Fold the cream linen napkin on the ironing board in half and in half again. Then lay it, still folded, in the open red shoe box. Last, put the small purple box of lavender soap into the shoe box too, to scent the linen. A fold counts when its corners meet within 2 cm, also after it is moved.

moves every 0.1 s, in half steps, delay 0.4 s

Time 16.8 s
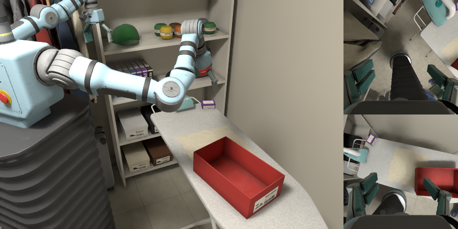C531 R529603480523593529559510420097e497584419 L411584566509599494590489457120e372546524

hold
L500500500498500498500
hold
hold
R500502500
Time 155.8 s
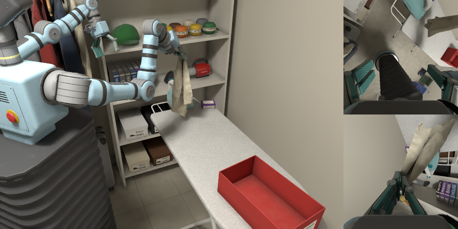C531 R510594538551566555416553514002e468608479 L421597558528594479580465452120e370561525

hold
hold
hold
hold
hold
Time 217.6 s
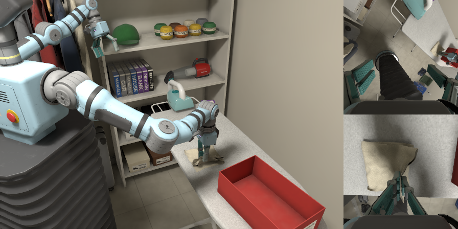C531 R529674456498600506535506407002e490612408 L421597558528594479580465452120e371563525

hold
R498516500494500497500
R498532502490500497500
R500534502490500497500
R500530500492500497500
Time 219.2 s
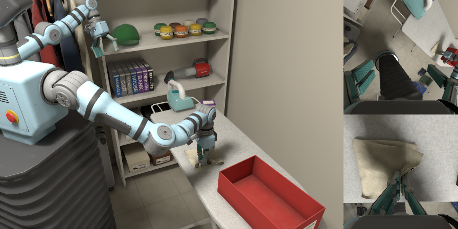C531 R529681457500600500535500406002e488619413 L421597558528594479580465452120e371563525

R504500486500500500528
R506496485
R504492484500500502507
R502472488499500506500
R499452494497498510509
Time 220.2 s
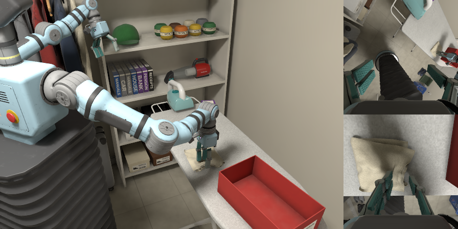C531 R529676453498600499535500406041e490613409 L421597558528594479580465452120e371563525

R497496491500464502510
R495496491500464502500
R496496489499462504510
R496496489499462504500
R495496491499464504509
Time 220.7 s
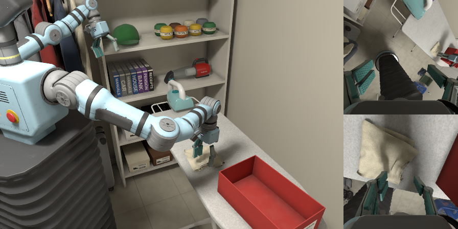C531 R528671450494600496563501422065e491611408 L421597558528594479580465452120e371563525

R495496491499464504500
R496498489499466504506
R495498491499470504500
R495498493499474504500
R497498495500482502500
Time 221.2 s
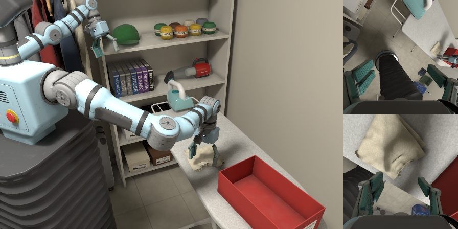C531 R527670448493600494586503448090e491609407 L421597558528594479580465452120e371563525

R498498498500490502504
R498498498500494502500
R498500498500494500500
hold
hold
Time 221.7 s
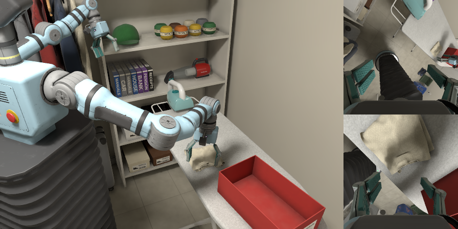C531 R526669446492599491596506472096e492607406 L421597558528594479580465452120e371563525

hold
R504498501498506500497
R508498501498512498489
R512500504501520494500
R515500506501526492491
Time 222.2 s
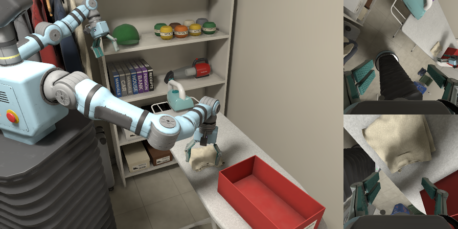C531 R526669446492599491597506477100e492607405 L421597558528594479580465452120e371563525

R517498507499532492500
R519498507501534494489
R521498507503534494500
R521500507503534492490
R521500507503534492500
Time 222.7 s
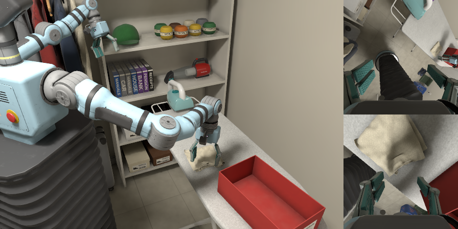C531 R528669446494599492593503463081e492608407 L421597558528594479580465452120e371563525

R521498507503534494490
R521498507505534495500
R521498507503534494490
R521498507503536496500
R521498509503536496490
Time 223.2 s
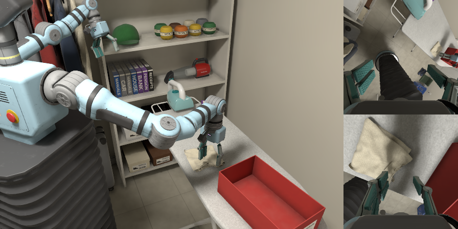C531 R535669448497600495574499433059e492610410 L421597558528594479580465452120e371563525

R519500509503534496500
R517504507502532498491
R518518505500526498500
R514532504500518498500
R508536503500508498500
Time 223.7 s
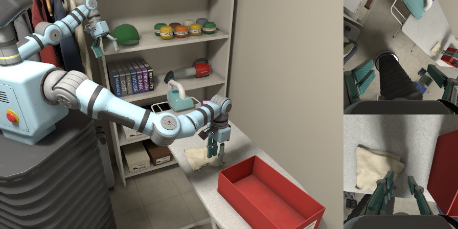C531 R540669451499600499548500412035e492611415 L421597558528594479580465452120e371563525

R504534503
R500532500500500498500
R498526500
R497516504504500501500
R499506508506500501490
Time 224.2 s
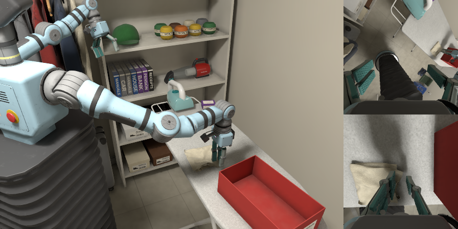C531 R544675452499600500532500405027e492614422 L421597558528594479580465452120e371563525

R499500510506500501500
R497500508504500501475
R497500508500500500500
R497500510
R497502508496500497500
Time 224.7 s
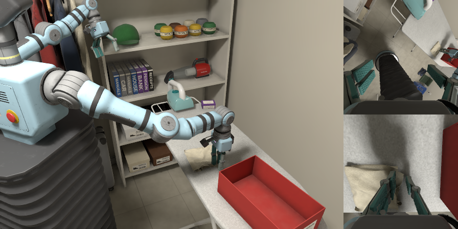C531 R543680453499600503531503405019e491616424 L421597558528594479580465452120e371563525

R498502502496500497500
hold
hold
R500500500
R500498500
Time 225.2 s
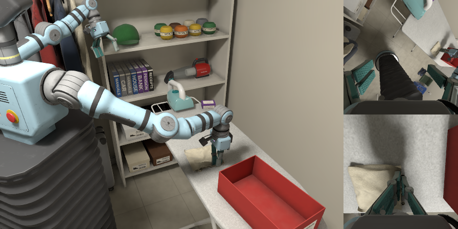C531 R543681455500600502531502405001e490616425 L421597558528594479580465452120e371563525

R500490500498500500500
R500484500
R500480500498500500500
R498482500
R498488500
hold
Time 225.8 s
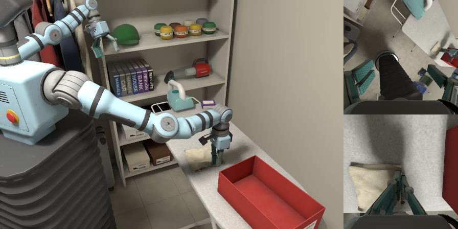C531 R543679455500600501531501405001e490616425 L421597558528594479580465452120e371563525

hold
hold
R501494510498496500500
R503488519498492500500
R505494519500490500500
R508504517500490500500
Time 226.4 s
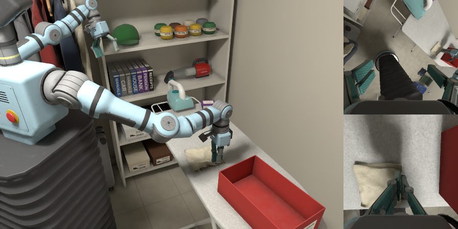C531 R543676455500600500531500405001e491615424 L421597558528594479580465452120e371563525

R510512514500490498500
R509514507500492498500
R505510505
hold
hold
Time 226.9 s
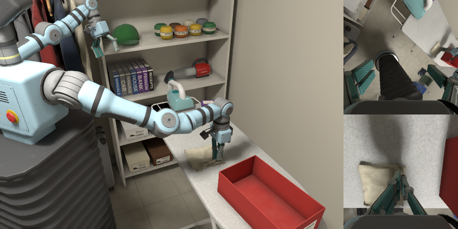C531 R544676458499600500538500407001e491615430 L421597558528594479580465452120e371563525

hold
R501492504500504500500
R505488509500510500500
R509500509
R509514507500502500528
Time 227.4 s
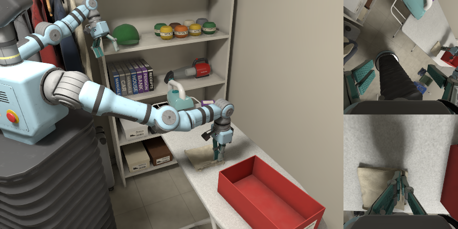C531 R545678460500600500541500409001e491614433 L421597558528594479580465452120e371563525

R505512505
hold
hold
R500500498
R506500487
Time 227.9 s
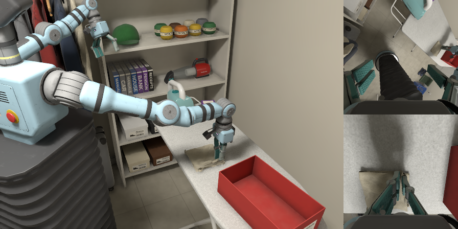C531 R547678461499600501536501407010e492611439 L421597558528594479580465452120e371563525

R510498473
R511496467
R509490469498500500503
R496472473500498500500
R481456481500492500508
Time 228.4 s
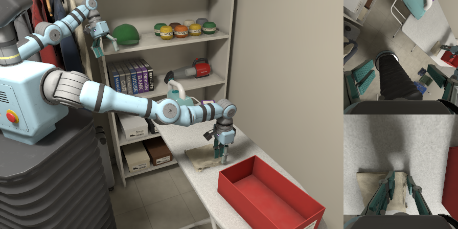C531 R547678460500600500537500407030e492610439 L421597558528594479580465452120e371563525

R472466486500480500500
R471484490500468502507
R471494490499462504500
R473498492499462506507
R473500492501464506500
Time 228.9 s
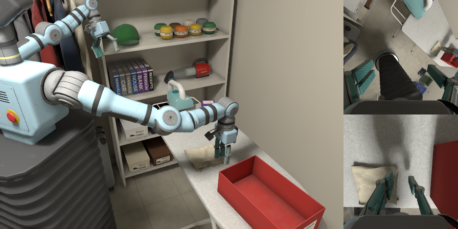C531 R547672453501600500541499409038e493612428 L421597558528593479580465452120e371563525

R473500490501464506507
R473500490501464506500
R473500490501464506507
R473500490501464506500
R475498490501462506507
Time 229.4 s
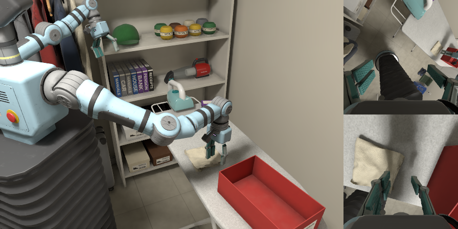C531 R541671451499600499566500425052e492612417 L421597558528593479580465452120e371563525

R475498490501464506500
R475500490501466506505
R477500493501468508500
R481498493501474506500
R486500496499484504500
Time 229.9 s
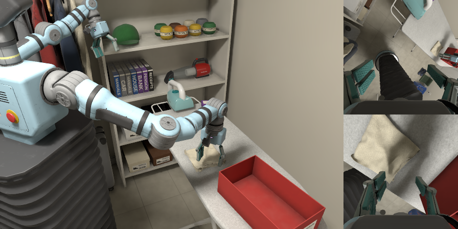C531 R534671448495600499587504451074e492610409 L421597558528594479580465452120e371563525

R492500497499490504500
hold
hold
hold
R498500500500496498500
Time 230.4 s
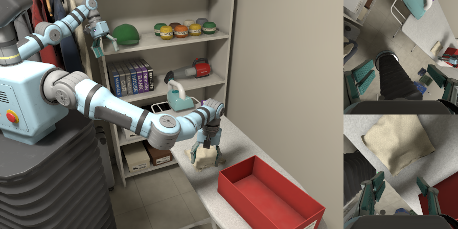C531 R528671446491600497597509476079e492607405 L421597558528594479580465452120e371563525

R494500497500488498492
R491502495498480498500
R490502497496474497485
R488504496497470495500
R487504494497468495491
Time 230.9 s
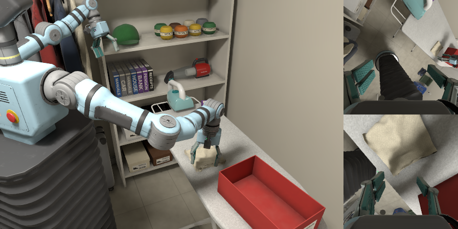C531 R528671446490600497597509479079e492607405 L421597558528594479580465452120e371563525

R487504492494466497500
R487504492494466497491
R487504494494466499500
R489504494494468499496
R490508497494474499500
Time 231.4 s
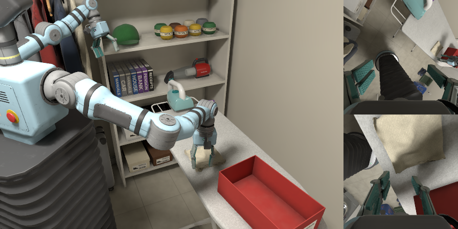C531 R525672445496600492600505505054e492605403 L421597558528594479580465452120e371563525

R492512499496482499500
R496516499498490500500
R496520501
R495524503
R497522504
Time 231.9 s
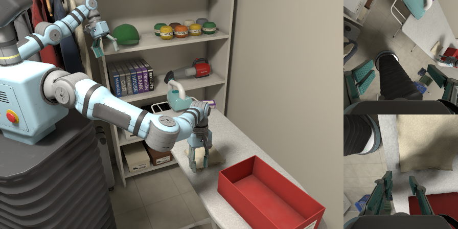C531 R522674443501599486594504533042e491605401 L421597558528594479580465452120e371563525

R500514502
hold
hold
hold
hold
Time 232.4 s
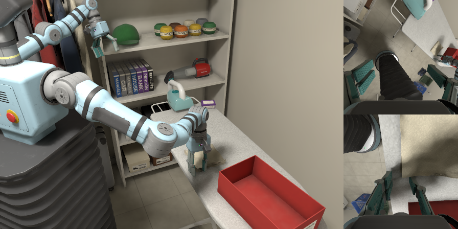C531 R522679444501599485593505535042e489612403 L421597558528594479580465452120e371563525

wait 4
R496500499500500500495
R494500499500500500490
R494500499
R494500499500500500485
R494500497
R494500497500500500489
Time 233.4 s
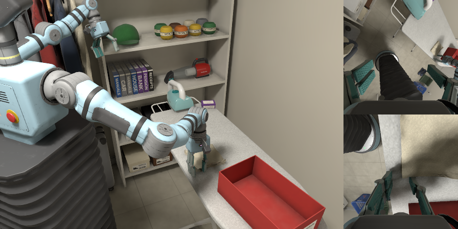C531 R521680444501599485593504535042e489612403 L421597558528594479580465452120e371563525

R494500497
R494500499
hold
hold
hold
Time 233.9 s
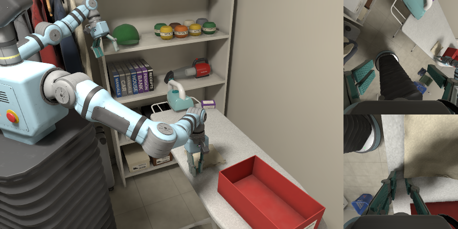C531 R520680443501599485593504535022e489611401 L421597558528594479580465452120e371563525

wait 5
R498500500500500500496
R496500499500500500492
R494502499
R494502499
R496502499
R498504500
